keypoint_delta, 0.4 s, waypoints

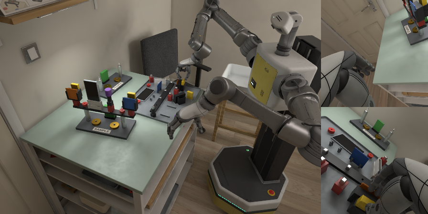R 149 774 1328, -2 100 -1, -93 -2 36, 23, tips 15 31 134, 26 70 136, 7 70 136, -11 43 71. L 102 639 675, 0 100 0, 99 0 12, 104, tips 9 10 133, 25 -112 135, 6 -113 135, -11 -113 131. Base. Camera 872, 0 61 79, 100 0 0

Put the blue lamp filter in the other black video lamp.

R434456489497500501506501500t500501500i500498500m500498500r500500501 L501500500499499500499499500 B500500500
